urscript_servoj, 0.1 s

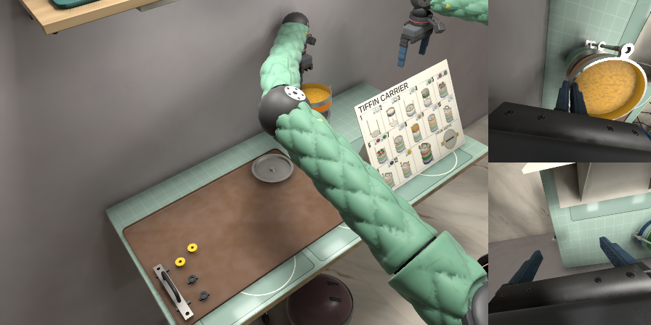R joints 112 69 -99 100 -81 100 -148, 732 -519 241, 0 0 -100, 1 100 0, 110. L joints 107 -1 -108 53 -63 89 -45, 930 -166 195, -8 1 -100, -99 9 8, 5. Torso joints 540. Base. Camera 65 690 946, 61 -42 -67, -62 -78 -8
servoj([1.9494, 1.2119, -1.7244, 1.7520, -1.4118, 1.7409, -2.5912]) # right
rq_move(0) # right
servoj([1.8610, -0.0111, -1.8848, 0.9330, -1.1006, 1.5530, -0.7825]) # left
rq_move(243) # left
set_torso([0.540])
set_base([0.000, 0.000, 0.0000])

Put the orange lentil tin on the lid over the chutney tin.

servoj([1.8576, -0.0146, -1.8839, 0.9229, -1.0964, 1.5615, -0.7880]) # left
rq_move(255) # left
